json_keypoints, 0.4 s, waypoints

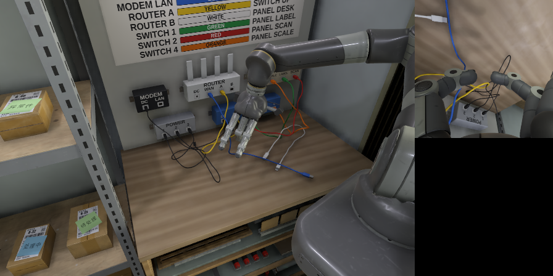R 557 -74 168, 9 14 -99, -45 89 8, 22, tips 0 -24 158, 30 124 158, 0 21 160, -30 125 157. Base. Camera 2 438 711, 68 -44 -59, -56 -82 -4
{"arm": {"points": [546.0, -91.3, 286.3, 566.6, -92.9, 166.3, 547.9, -55.8, 169.8], "thumb": [0.0, -23.5, 158.1], "index": [30.3, 123.8, 157.9], "middle": [0.0, 21.4, 159.9], "ring": [-30.3, 124.8, 156.9]}, "base": [0.0, 0.0, 0.000]}

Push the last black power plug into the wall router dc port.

{"arm": {"points": [634.5, 28.1, 236.1, 640.4, 15.1, 115.1, 640.4, 57.1, 117.9], "thumb": [0.0, -23.4, 157.4], "index": [30.3, 125.1, 157.3], "middle": [0.0, 21.1, 159.9], "ring": [-30.3, 124.8, 157.0]}}
